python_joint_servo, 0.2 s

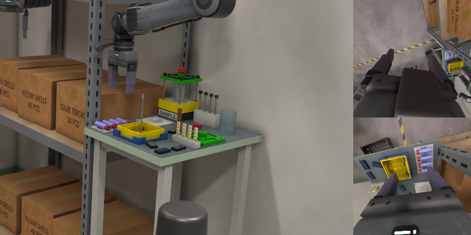R joints -17 9 -37 97 14 -78 83, 248 -79 934, 0 0 -100, 86 50 0, 78. L joints -3 -9 18 107 -34 -103 15, 392 279 1072, 0 0 -100, 0 -100 0, 94. Torso joints 736. Base. Camera -1610 219 1339, 94 -25 -25, -24 -97 8
right.servo_j([-0.289, 0.152, -0.644, 1.685, 0.253, -1.361, 1.454])
right.gripper.move(0.078)
left.servo_j([-0.057, -0.152, 0.317, 1.862, -0.599, -1.798, 0.259])
left.gripper.move(0.094)
torso.move(0.736)
base.move(0.000, 0.000, 0.000)

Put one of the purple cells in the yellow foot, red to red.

right.servo_j([-0.213, 0.069, -0.647, 1.486, 0.242, -1.269, 1.453])
left.servo_j([-0.056, -0.153, 0.318, 1.862, -0.599, -1.798, 0.258])
